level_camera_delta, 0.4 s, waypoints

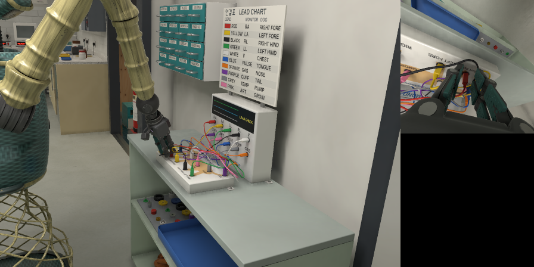R -115 490 1394, 29 89 35, -60 -12 79, 27. Base. Camera 1328, 1 29 96, 100 -4 0

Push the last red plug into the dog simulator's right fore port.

R485453478499500500501 B500500500
